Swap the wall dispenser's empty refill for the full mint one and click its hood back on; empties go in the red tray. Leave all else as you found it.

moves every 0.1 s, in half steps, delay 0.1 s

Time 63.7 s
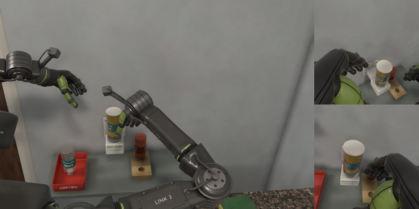C532 R477661470461591510524500597068t515505625i521588626m504588625r487589621l473591609e538642387 L441635476557582496494500400079t515501624i521406626m504406626r487406622l472405607e338617440

done
